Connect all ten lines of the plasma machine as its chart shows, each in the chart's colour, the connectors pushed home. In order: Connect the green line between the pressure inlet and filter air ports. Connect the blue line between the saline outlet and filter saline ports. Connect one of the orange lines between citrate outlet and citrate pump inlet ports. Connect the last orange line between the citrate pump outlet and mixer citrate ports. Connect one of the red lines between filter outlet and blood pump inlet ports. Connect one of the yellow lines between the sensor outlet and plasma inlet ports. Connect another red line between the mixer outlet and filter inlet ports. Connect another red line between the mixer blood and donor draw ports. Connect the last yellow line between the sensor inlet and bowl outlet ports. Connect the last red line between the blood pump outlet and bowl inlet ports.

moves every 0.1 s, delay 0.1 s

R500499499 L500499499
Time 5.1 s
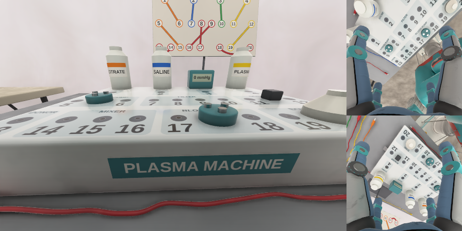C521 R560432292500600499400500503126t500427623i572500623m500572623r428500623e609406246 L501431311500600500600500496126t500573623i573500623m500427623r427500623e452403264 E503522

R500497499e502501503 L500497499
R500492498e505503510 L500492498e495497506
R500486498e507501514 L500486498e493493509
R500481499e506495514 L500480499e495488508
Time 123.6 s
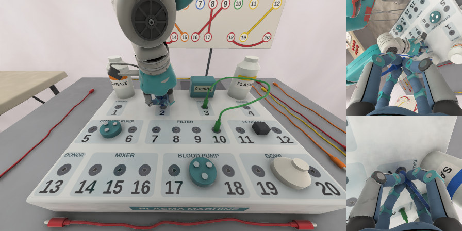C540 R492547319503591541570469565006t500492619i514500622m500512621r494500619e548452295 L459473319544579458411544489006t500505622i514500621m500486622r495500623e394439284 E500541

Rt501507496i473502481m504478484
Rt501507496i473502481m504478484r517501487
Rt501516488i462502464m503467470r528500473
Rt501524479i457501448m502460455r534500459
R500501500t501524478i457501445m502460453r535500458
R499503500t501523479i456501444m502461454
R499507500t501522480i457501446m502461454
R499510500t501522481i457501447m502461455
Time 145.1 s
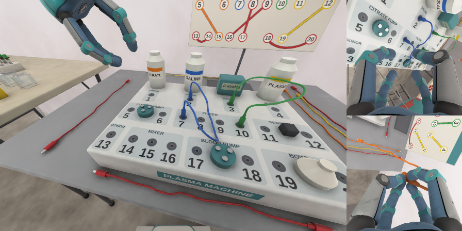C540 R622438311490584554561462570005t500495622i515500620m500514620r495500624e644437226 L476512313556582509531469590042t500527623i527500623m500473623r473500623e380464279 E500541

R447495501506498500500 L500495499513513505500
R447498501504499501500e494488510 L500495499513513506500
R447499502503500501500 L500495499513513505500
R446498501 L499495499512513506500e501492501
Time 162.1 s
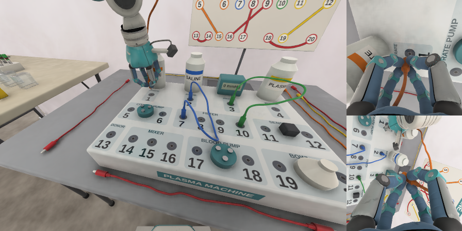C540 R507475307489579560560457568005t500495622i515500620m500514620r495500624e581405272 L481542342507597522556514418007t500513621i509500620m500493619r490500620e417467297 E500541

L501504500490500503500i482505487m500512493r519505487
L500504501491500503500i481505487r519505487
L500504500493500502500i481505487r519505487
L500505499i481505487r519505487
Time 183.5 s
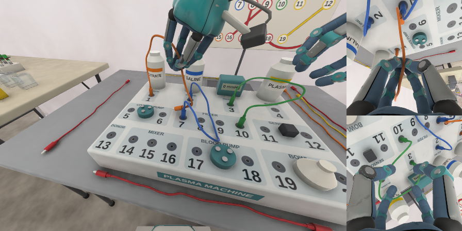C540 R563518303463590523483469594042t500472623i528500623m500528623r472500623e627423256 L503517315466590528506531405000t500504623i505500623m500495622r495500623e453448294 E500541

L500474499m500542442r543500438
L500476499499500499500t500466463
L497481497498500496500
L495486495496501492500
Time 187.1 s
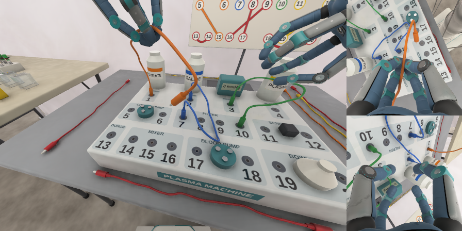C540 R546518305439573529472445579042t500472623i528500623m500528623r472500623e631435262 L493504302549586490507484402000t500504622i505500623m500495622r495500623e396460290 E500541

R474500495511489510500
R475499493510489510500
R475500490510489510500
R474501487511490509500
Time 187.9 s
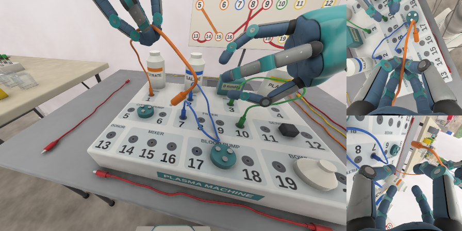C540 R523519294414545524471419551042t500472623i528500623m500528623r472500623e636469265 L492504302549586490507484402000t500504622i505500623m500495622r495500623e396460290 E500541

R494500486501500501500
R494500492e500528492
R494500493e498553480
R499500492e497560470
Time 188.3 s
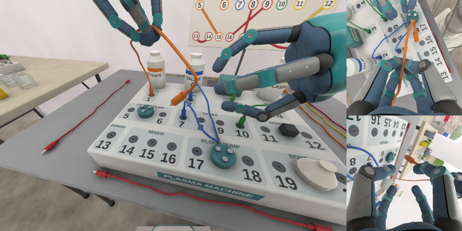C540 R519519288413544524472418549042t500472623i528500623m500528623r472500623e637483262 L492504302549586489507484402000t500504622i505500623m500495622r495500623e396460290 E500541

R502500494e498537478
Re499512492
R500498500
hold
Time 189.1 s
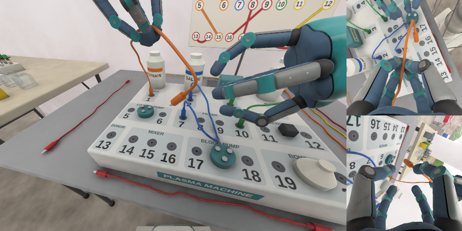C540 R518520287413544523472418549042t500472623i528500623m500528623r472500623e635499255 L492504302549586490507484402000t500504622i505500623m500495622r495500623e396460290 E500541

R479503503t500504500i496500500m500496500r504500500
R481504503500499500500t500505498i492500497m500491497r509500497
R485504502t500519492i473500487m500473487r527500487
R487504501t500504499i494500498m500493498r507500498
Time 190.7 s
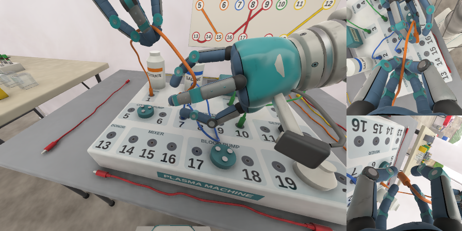C540 R504524289413544521470418549033t500477623i523500623m500524623r477500623e621511264 L492504302549586490507484402000t500504622i505500623m500495622r495500623e396460290 E500541

hold
Rt500505500i495500500m500494500r504500500
Rt500510500i490500500r510500500
Rt500505500i493500500m500494500r507500500
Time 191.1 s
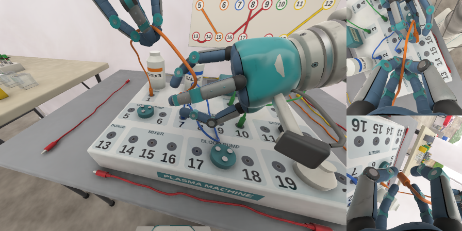C540 R504524289413544521470418549029t500479623i522500623m500521624r479500623e621511264 L492504302549586490507484402000t500504622i505500623m500495622r495500623e396460290 E500541

Rt500505500i495500500m500494500r505500500
Rt500505498i493500497m500492497r507500497
Rt500519489i475500484m500474483r524500484
Rt500507497i490500496m500489495r510500496
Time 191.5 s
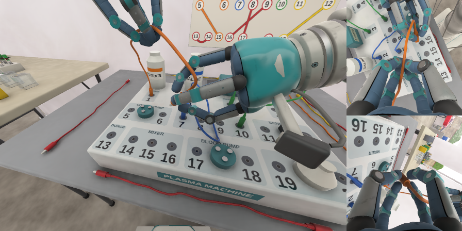C540 R504524289413544521470418549012t500487622i513500622m500513622r487500622e621511264 L493504302549586490507484402000t500504622i505500623m500495622r495500623e396460290 E500541

Rt500514491i479500486m500478486r521500486
Rt500523483i469500473m500468473r532500473
Rt500524481i467500470m500466470r533500470
Rt500522484i469500474m500468473r531500474
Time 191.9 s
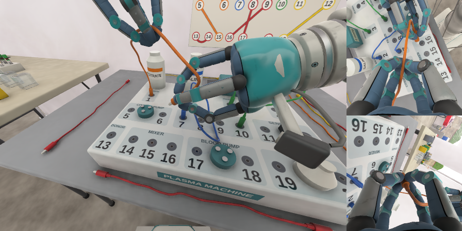C540 R504524289413544521470418549007t500490621i510500620m500510621r490500620e621511264 L493504302549586490507484402000t500504622i505500623m500495622r495500623e396460290 E500541

Rt500521485i470500476m500469475r530500476
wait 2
Ri471500476m500470475r529500476
hold
Rt500524481i466500469m500465468r534500469
Rt500530472i461500455m500460454r539500455
Rt500531470i460500453m500460452r540500453
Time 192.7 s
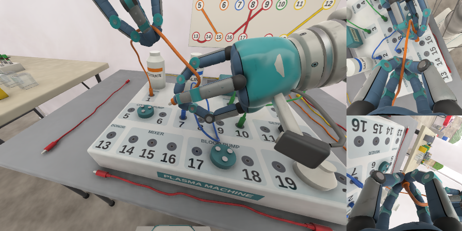C540 R504524289413544521470418549006t500490621i510500620m500510621r490500620e621511264 L493504302549586490507484402000t500504622i505500623m500495622r495500623e396460290 E500541

Rm500460452
hold
Rt500530471
hold
Lt500467465i458500443m500541444r543500440
Lt500479480i467500465m500532466r534500463
Lt500503496i492500490m500506491r509500488
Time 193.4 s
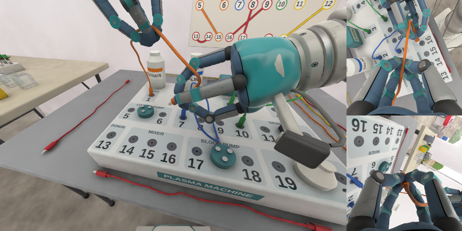C540 R504524289413544521470418549006t500491620i509500620m500510621r490500620e621511264 L493504302549586490507484402000t500504622i505500623m500495622r495500623e396460290 E500541

Lt500523501i522500500m500478500r478500499
Lt500526502i524500501m500476502r476500501
Lt500520503
Lt500508501
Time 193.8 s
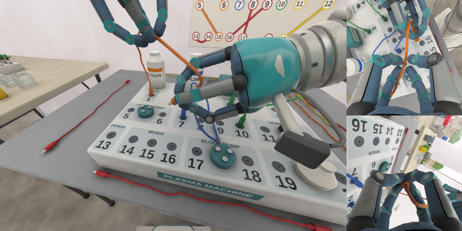C540 R504524289413544521470418549005t500491620i509500620m500510621r490500620e621511264 L493504302549586490507484402026t500522622i518500622m500482621r483500621e396460290 E500541

Lt500501500
L500498499
L499494499
L498489500
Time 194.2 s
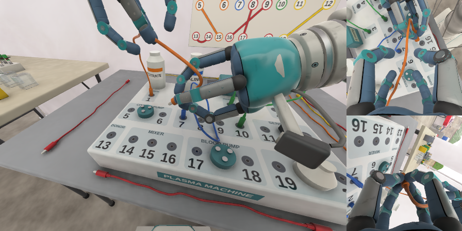C540 R504524289413544521470418549005t500491620i509500620m500510621r490500620e621511264 L492504302549586490507484402045t500530623i529500623m500471623r471500623e396460290 E500541

L496482500
L492477501m500501500r501500500
R499499501499500499500 L484478503t500492498i489500497m500512496r512500496
R498499503498501497500 L475483505t500499500i499500500m500502500r502500500
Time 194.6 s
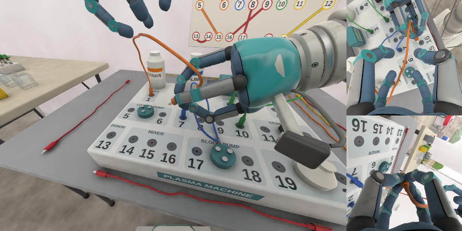C540 R504524289413544521470418549005t500491620i509500620m500510621r490500620e621511264 L490497302549586490507484402045t500529623i530500623m500471623r471500623e394457289 E500541

R496499508497503493500 L464490507t500490496i485500495m500515494r515500494
R494500512496505489500 L456495509t500502501i503500502m500495502r495500502
R492501515494505486500 L453497509
R492501515493505485500 L453497509e471498474
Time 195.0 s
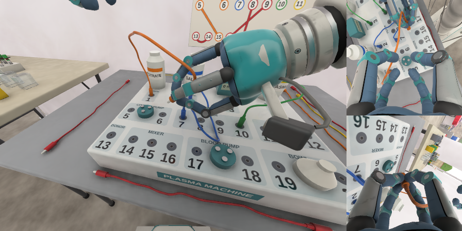C540 R503525292419554522464424554005t500491620i509500620m500510621r490500620e617510269 L476493305549586490507484402028t500522621i520500621m500481620r481500620e384456281 E500541

R492501515493506484500 L455497509i504500501m500496501r496500501
R492501515494507484500 L460498508t500501500
R491501516494506484500 L470498506
R491501517493506485500 L481498503
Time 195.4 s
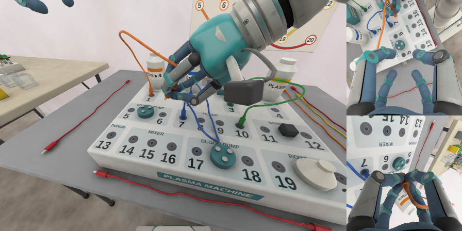C540 R499526299436573522453440565005t500491620i509500620m500510621r490500620e604504282 L456492309549586490507484402041t500527623i527500623m500473623r473500623e373456271 E500541

R492500516493506485500 L492499501
R492501516493506485500e466484518 L498499500
R491501516494506484500e465485515
R491502515494506485500
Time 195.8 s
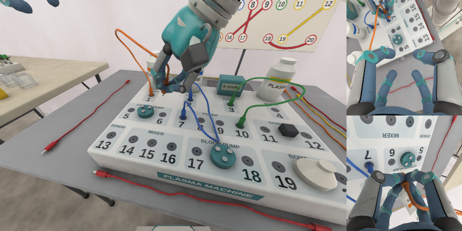C540 R496528306457588518447459574005t500491620i509500620m500510620r490500620e590495292 L451492310549586490507484402042t500527623i528500624m500472623r472500623e371456268 E500541

R493504513495505487500
R495509510496504490500
R497516506497502494500
R498521503499501497500
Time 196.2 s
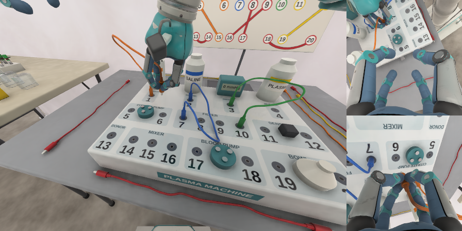C540 R493531312477596513446476581005t500491620i509500620m500510620r490500620e577490296 L451492310549586490507484402042t500527623i528500624m500472623r472500623e371456268 E500541

R500524500
R500522499
R500516499
R500510499
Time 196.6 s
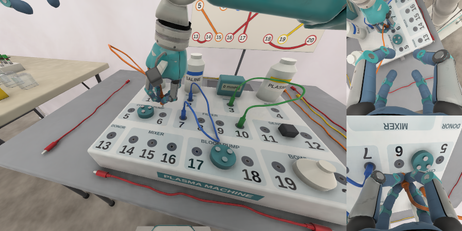C540 R493541313479597512446479582005t500491620i509500620m500510620r490500620e575494294 L451492310549586490507484402042t500527623i528500624m500472623r472500623e371456268 E500541

R500504499
hold
hold
hold
R500502499498500500500
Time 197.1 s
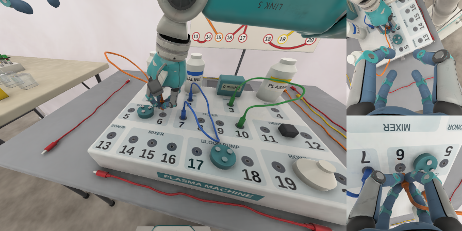C540 R493544313479597512446478582005t500491620i509500620m500510620r490500620e576496294 L451492310549586490507484402042t500527623i528500624m500472623r472500623e371456268 E500541

R499505499497500500500
R499507499
R500507499
R500506499
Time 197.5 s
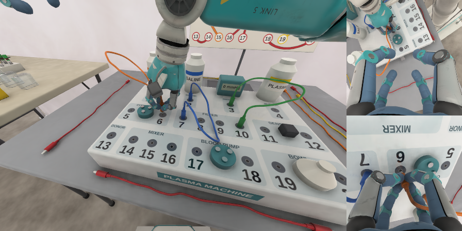C540 R493547313479597509446481582005t500491620i509500620m500510620r490500620e575497293 L451492310549586490507484402042t500527623i528500624m500472623r472500623e371456268 E500541

R500505500
hold
hold
hold
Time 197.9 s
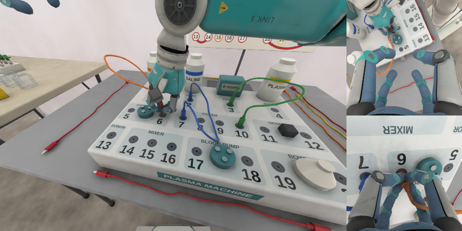C540 R492549313479597509446481582005t500491620i509500620m500510620r490500620e575498293 L451492310549587490507484402042t500527623i528500624m500472623r472500623e371456268 E500541

R500504499
R500507499
R500511500
R500514500
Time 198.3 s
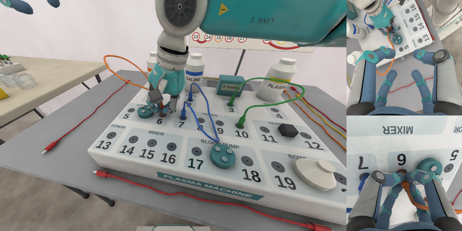C540 R492549313479597510446480582005t500491620i509500620m500510620r490500620e575498293 L451492310549587490507484402042t500527623i528500624m500472623r472500623e371456268 E500541

R500514499
R500511500
R500510500
R499508500
R499505500e499506498
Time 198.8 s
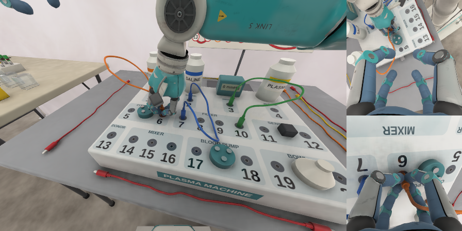C540 R492551313479597510446480582005t500491620i509500620m500510620r490500620e575499293 L451492310549587490507484401042t500527623i528500624m500472623r472500623e371456269 E500541

R500503500
R500502500
hold
hold
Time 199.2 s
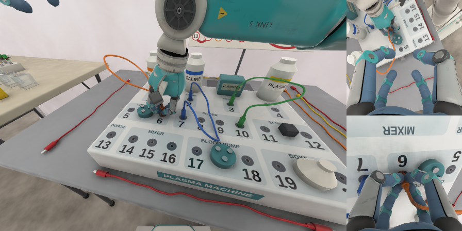C540 R492550313479597510446480582005t500491620i509500620m500510620r490500620e575499293 L451492310549586490507484402042t500527623i528500624m500472623r472500623e371456268 E500541

Rt500518488i474500481m500473480r526500480
Rt500499500i499500500m500499500r501500500
Rt500499500i501500500m500501500r499500500
Rt500498500i502500500m500502500r498500500
Rt500497500i502500500m500503500r497500500
Rt500494500i506500500m500506500r494500500
Rt500492501i508500501m500507501r492500501
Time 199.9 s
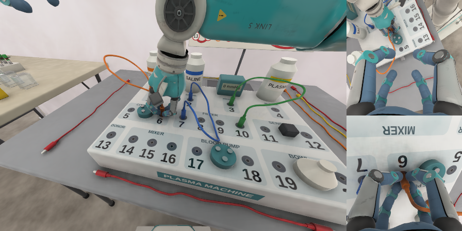C540 R493551313479597509446481582012t500487620i513500621m500513621r487500621e575499293 L451492310549586490507484402042t500527623i528500624m500472623r472500623e371456268 E500541

Rt500494502i507500502m500507502r493500502
Rt500496502i505500502
Rt500497502
R500497498
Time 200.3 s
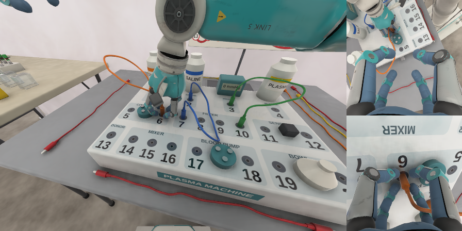C540 R492551313479597509446481582025t500481622i520500622m500520623r480500622e575499293 L451492310549586490507484402042t500527623i528500624m500472623r472500623e371456268 E500541

R502494498t500496502m500501500
R506487497
R510479495t500499500
R514471493t500501499
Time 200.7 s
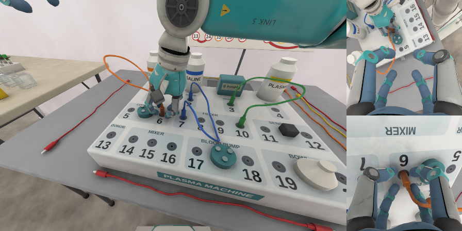C540 R494548312479597509446481582030t500477623i521500623m500521623r479500623e576498293 L451492310549586490507484402042t500527623i528500624m500472623r472500623e371456268 E500541

R519463490
R521460489499501500500t500501500
R521462490498504501500e519486501
R519467491497507502500t500493500i508500500m500507500r492500500e516491499
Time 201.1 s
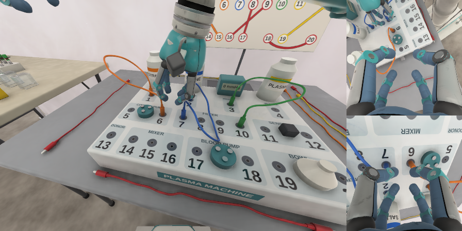C540 R501534309479597509447481583029t500478623i521500623m500521623r479500623e584491295 L451492310549586490507484402042t500527623i528500624m500472623r472500623e371456268 E500541

R516474493495511502500t500493500e514495498
R513480495494514503500
R511484496494516503500
R512487497493517503500
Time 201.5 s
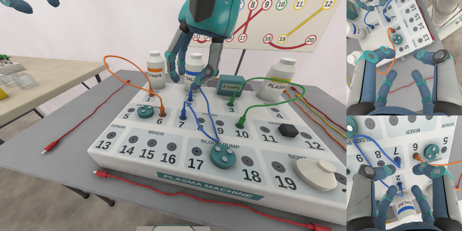C540 R509522306477597506461485591041t500472623i528500623m500527623r473500623e591488294 L451492310549586490507484402042t500527623i528500624m500472623r472500623e371456268 E500541

R514490497492517503500
R515493497492517503500
R516497497493517502500
R518498497493517502500
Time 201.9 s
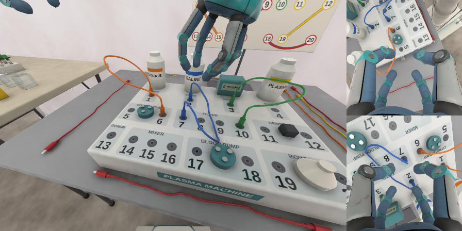C540 R515518305474597501487495599043t500472623i529500623m500528623r471500623e597489292 L451492310549586489507484402042t500527623i528500624m500472623r472500623e371456268 E500541

R518499496492516502500
R519499496492516502500
R519499497492517501500
R518499497491517501500
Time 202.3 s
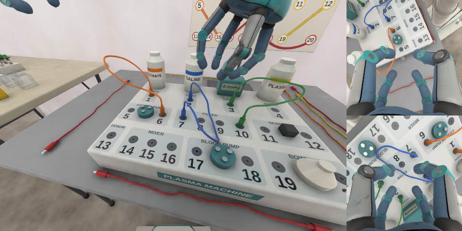C540 R523518304471596497512507599043t500472623i529500623m500528623r471500623e605491288 L451492310549586490507484402042t500527623i528500624m500472623r472500623e371456268 E500541

R518499497491516500500
R518499497491516500500
R518499497491517500500
R519499497491517499500
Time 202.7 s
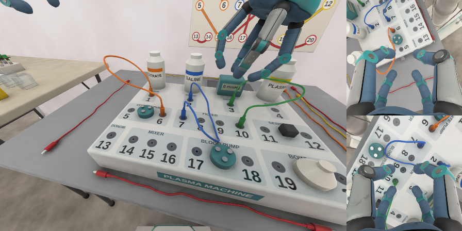C540 R531518303469595492537520591043t500472623i529500623m500528623r471500623e611491284 L451492310549586490507484402042t500527623i528500624m500472623r472500623e371456268 E500541

R519498497491516499500
R518498497491516499500e513503489
R518499497491516499500
R518499496491516499500
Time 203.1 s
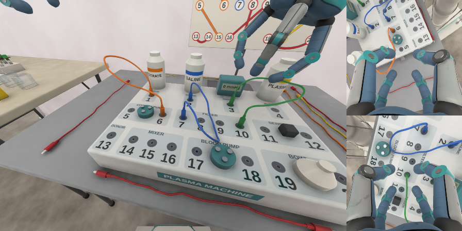C540 R539518302468594486558531575043t500472623i529500623m500528623r471500623e618492279 L451492310549586490507484402042t500527623i528500624m500472623r472500623e371456268 E500541

R518499497491516499500
R519499497491516499500
R519499497491516499500
R518499497491516497500
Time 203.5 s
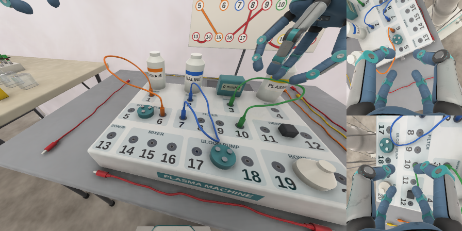C540 R547518301465592481575539554043t500472623i529500623m500528623r471500623e624492274 L451492310549586490507484402042t500527623i528500624m500472623r472500623e371456268 E500541

R518499497491516496500
R518499497490515496500
R518499497490515496500
R518498497490515496500
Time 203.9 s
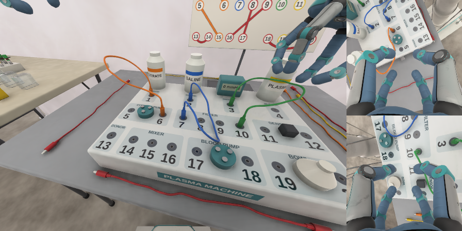C540 R555518300465591476587541528043t500472623i529500623m500528623r471500623e629490269 L451492310549586490507484402042t500527623i528500624m500472623r472500623e371456268 E500541

R518498496490515496500
R519499496491515496500
R519499497491515496500
R518499497490515496500
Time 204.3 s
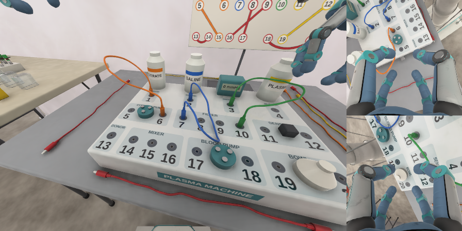C540 R563518298465589471593537501043t500472623i529500623m500528623r471500623e633487265 L451492310549586490507484402042t500527623i528500624m500472623r472500623e371456268 E500541

R518499497490516495500
R519499497490515495500
R519499497490515494500
R518499497491514493500
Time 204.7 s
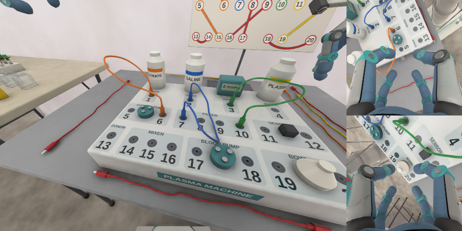C540 R571518297464587466592529474043t500472623i529500623m500528623r471500623e637484261 L451492310549586490507484402042t500527623i528500624m500472623r472500623e371456268 E500541

R518499497491514493500
R518499497490514493500
R518499496490514493500
R518498497490514492500
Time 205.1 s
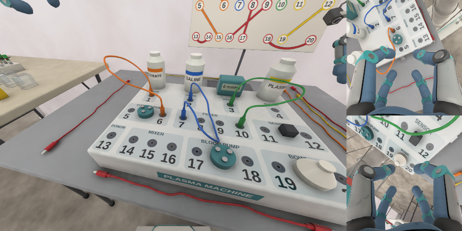C540 R580518296465585461586513451043t500472623i529500623m500528623r471500623e639481258 L451492310549586490507484402042t500527623i528500624m500472623r472500623e371456268 E500541

R518499497491514492500
R518499497491514492500
R519499496490514492500e504488495
R519498497490514492500e504486495
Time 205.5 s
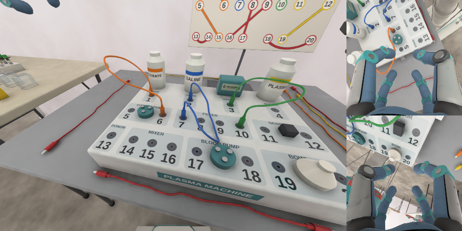C540 R588518295466583456574495433043t500472623i529500623m500528623r471500623e641478255 L451492310549586490507484402042t500527623i528500624m500472623r472500623e371456268 E500541

R518498497491514492500e503489496
R518499497491513492500e502494497
R518499497491513492500e502494497
R517500497491513491500e501497498
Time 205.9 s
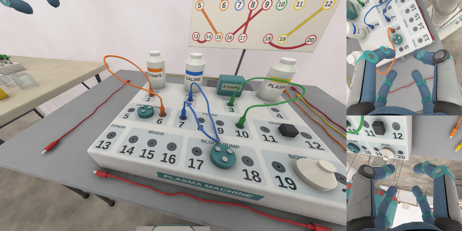C540 R596518294467580451557476421043t500472623i529500623m500528623r471500623e643473253 L451492310549586490507484402042t500527623i528500624m500472623r472500623e371456268 E500541

R517502497491513490500e501496498
R516505497491513489500e500492501
R514508498491512489500e499494503
R512510498492512489500
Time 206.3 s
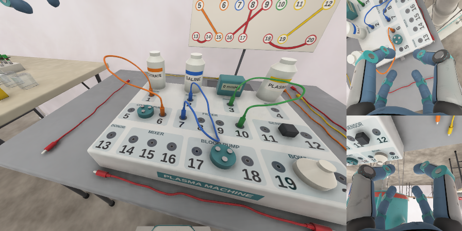C540 R603519293468578446535457417043t500472623i529500623m500528623r471500623e643470253 L451492310549586490507484402042t500527623i528500624m500472623r472500623e371456268 E500541

R512513497492512489500
R512513497492512489500
R512513498492512488500
R512513498491512488500
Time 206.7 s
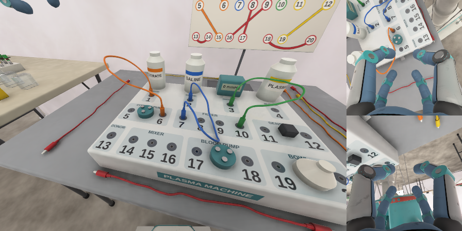C540 R609525292471576442511443419043t500472623i529500623m500528623r471500623e642471254 L451492310549586490507484402042t500527623i528500624m500472623r472500623e371456268 E500541

R512513498492512488500
R512513498493512488500e498499504
R512513498493512487500e497496507
R511512498493512487500e497500506 L500498499
